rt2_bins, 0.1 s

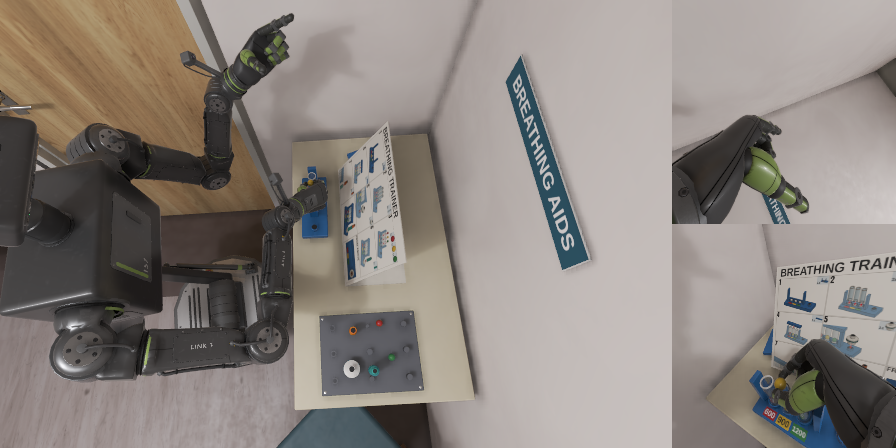R 498 180 935, -1 72 -69, 100 2 0, 7, tips 15 31 124, 15 60 125, 7 45 62, -10 43 56, -22 41 51. L 486 267 1367, 52 -64 57, -63 -74 -25, 72, tips 15 12 123, 15 -106 124, 6 -43 75, -10 -40 66, -21 -39 60. Base. Camera 497 -324 1862, 5 36 -93, 98 -21 -3

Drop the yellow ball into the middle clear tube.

0 129 129 125 128 128 128 255 128 128 128 128 128 128 128 128 128 128 128 128 128 128 128 128 128 128 128 128 128 65 128 128 128 128 128 128 128 128 128 128 128 128 128 128 128 128 128 128
